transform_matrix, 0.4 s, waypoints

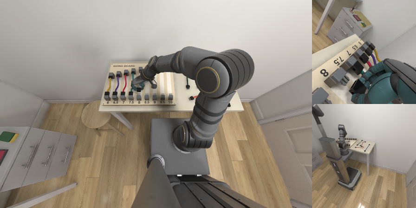R 350 264 862, 0 1 -100, 1 100 1, 21, tips 13 23 104, 18 56 105, 4 56 105. Base. Head 0 66. Camera -1 159 1415, 41 0 -91, 0 -100 0
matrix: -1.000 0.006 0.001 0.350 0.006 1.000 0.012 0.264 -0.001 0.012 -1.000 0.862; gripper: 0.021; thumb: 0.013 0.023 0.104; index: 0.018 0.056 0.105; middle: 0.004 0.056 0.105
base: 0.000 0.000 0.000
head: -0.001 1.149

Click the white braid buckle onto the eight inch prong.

matrix: -1.000 -0.016 0.001 0.346 -0.016 1.000 0.016 0.266 -0.001 0.016 -1.000 0.851; gripper: 0.006; thumb: 0.014 0.042 0.098; index: 0.017 0.045 0.102; middle: 0.004 0.048 0.102
